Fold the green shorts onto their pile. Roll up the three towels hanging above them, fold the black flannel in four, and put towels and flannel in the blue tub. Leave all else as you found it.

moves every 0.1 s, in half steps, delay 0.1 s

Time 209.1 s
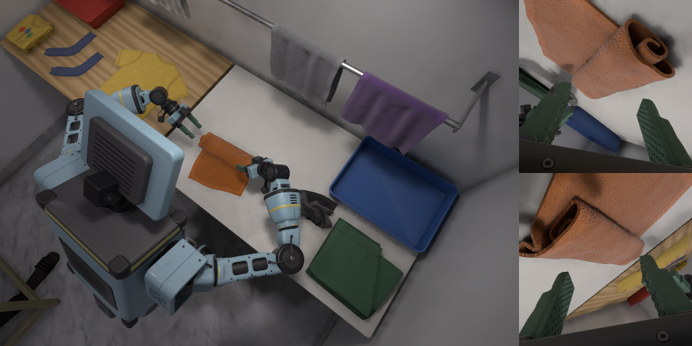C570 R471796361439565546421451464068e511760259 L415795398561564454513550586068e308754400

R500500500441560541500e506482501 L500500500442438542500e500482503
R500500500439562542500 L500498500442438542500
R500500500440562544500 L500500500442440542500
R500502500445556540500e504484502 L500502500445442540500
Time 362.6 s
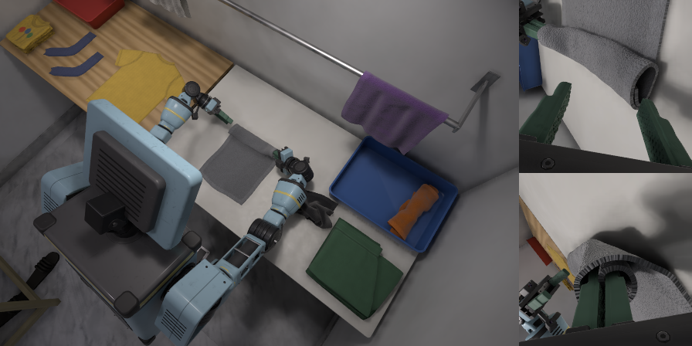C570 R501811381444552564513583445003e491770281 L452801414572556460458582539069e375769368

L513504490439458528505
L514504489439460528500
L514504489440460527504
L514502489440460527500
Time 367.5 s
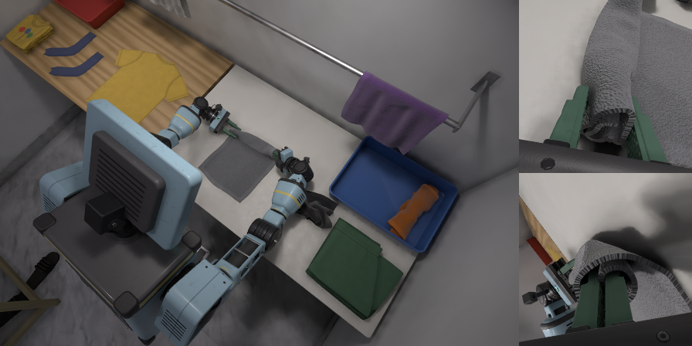C570 R501811381444552565513583445003e491770281 L459816407579542456452500412028e383765367

L500500500502500499495
hold
L500502500500500500495
hold
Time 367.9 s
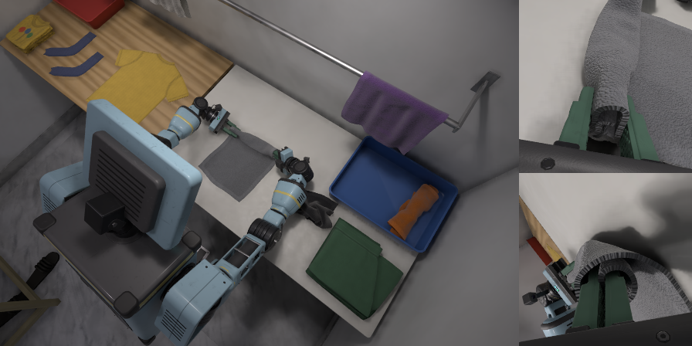C570 R501811381444552564513583445003e491770281 L459816407580542456452500412020e383766367

L500502500500500500495
hold
L500500500500500500495
hold
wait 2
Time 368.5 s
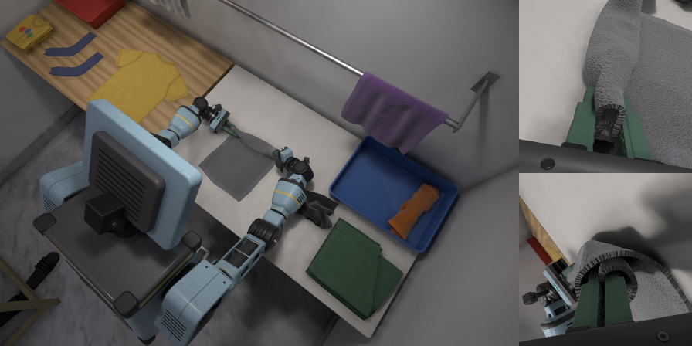C570 R501811381444552565513583445003e491770281 L459816407580542456452500412017e383765367

L500502500500500500495
hold
hold
R498500501500500500510
R498500501500500500508
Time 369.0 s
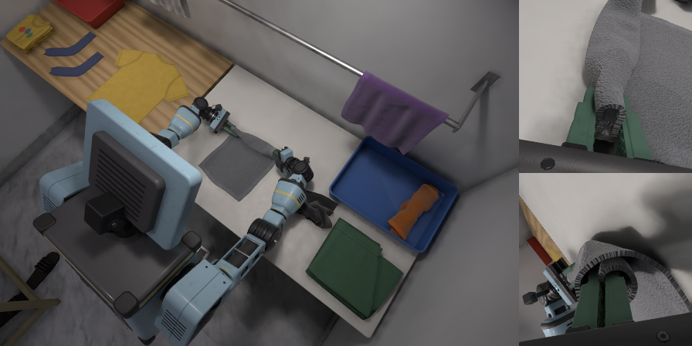C570 R501811381444552565513583445003e491770281 L460816407580542456452500412016e383765368

R497500502
hold
hold
hold
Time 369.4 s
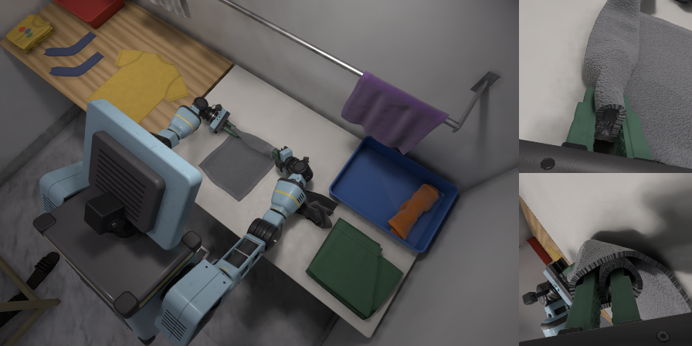C570 R500811382444552565513583445011e491770281 L460816407580542456452500412016e383765368

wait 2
R508496491
R517490482
R522486479
R522486479
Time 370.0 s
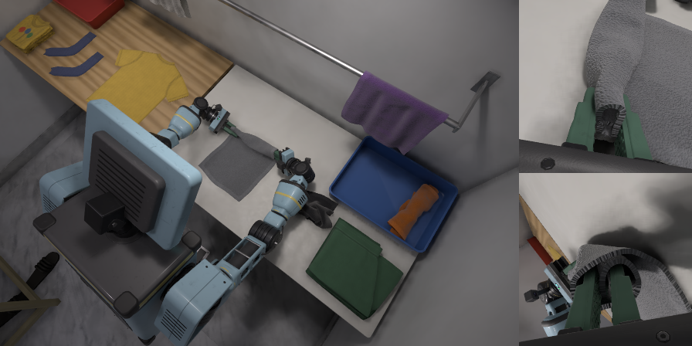C570 R502810379444552565514583445011e491771280 L460816407580542456452500412016e383765368

R520486480
R519486478
R520488477
R519488478
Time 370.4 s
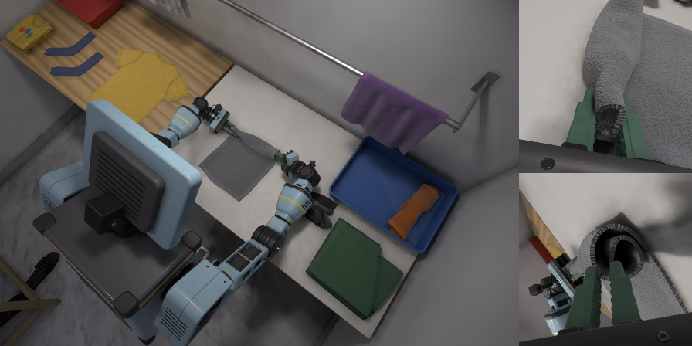C570 R507806374444552565513583445011e494773275 L459816407580542456452500412016e383765368

R520488480
R520486480
R519486478
R520488480
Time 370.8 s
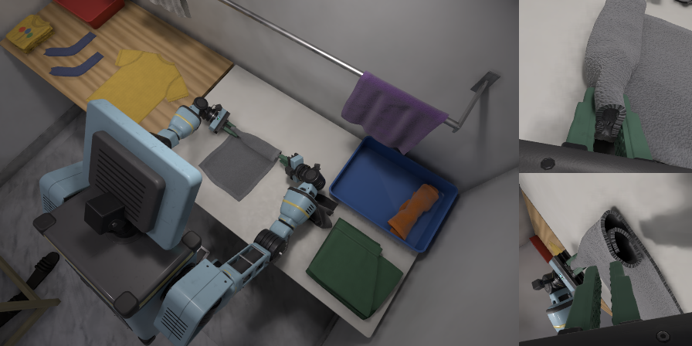C570 R511803369444552564514583445011e497774271 L459816407580542456452500412016e383765368

R512492489
hold
hold
R500502500
R500500500496502505508
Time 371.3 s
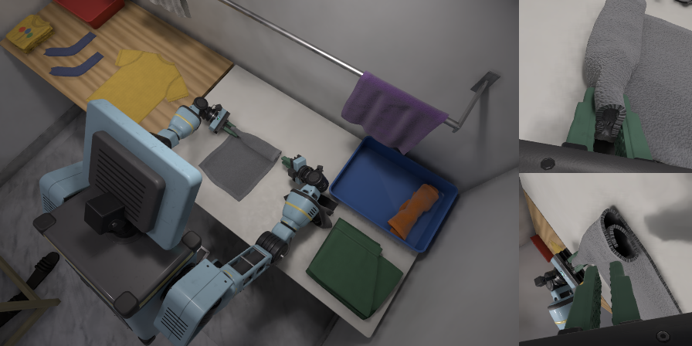C570 R513802368444552564513583445011e498774270 L459816407580542456452500412016e383765368

R498500501478518521500
R498498504456536538509
R498498504446542545500
R498496504446544548507
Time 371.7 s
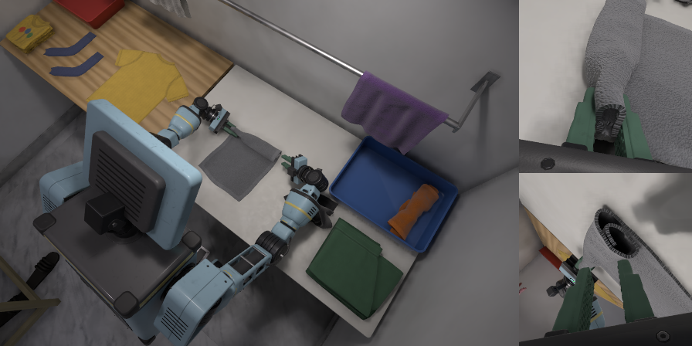C570 R512802368444553564493573432025e497774271 L459816407580542456452500412016e383765368

R495496504444544549500
R495496504444544549508
R497494502446544548500
R497498502446544548505
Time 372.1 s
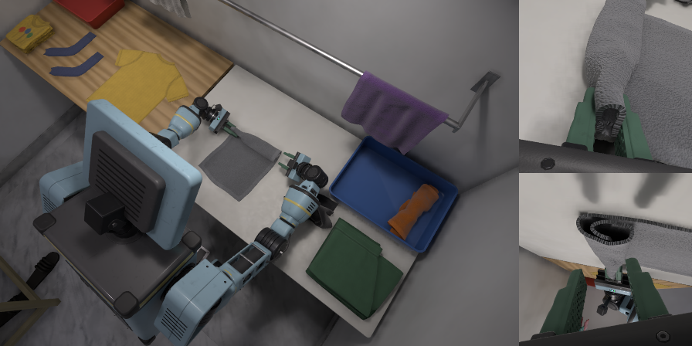C570 R512801369444557560448532421040e497772274 L459816407580542456452500412016e383765368

R494498505447546550500
R489498508450546550505
R489500508452548549500
R490500507450548547505
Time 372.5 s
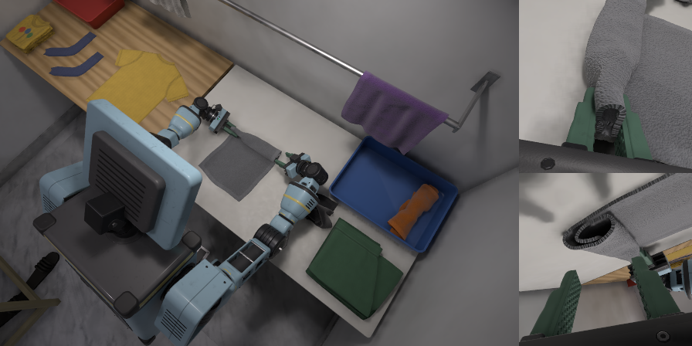C570 R510801370442558557422479441050e496771277 L459816407580542456452500412016e383765368

R489502508449548548500
R489500508452548549505
R489500508452548549500
R489502508450548550505
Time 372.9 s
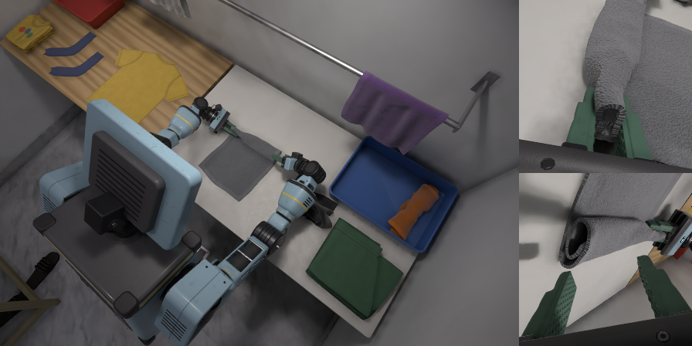C570 R508801372441557558427433492060e492771279 L459816407580542456452500412016e383765368

R490500510452548549500
R489500508452548549505
R484502509452544549500
R484502512452542549505
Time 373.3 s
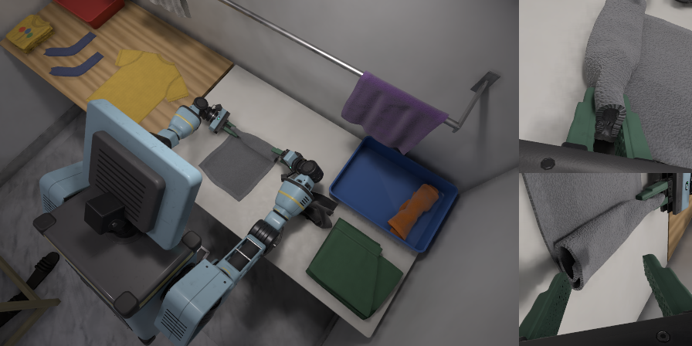C570 R506801373441556559456417535070e490772280 L459816407580542456452500412016e383765368

R481504514454540549500
R481504514454540549505
R482504513454540549500
R481502514454540549505
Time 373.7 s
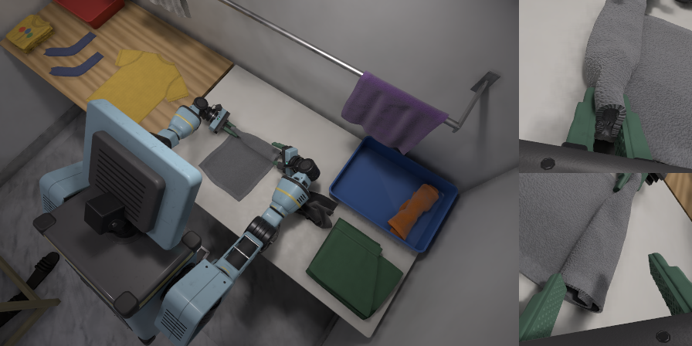C570 R502802376439553558502427569080e487771283 L459816407580542456452500412016e383765368

R481504514454540549500
R481504514454540549505
R484504515454540549500
R482506513458538547500
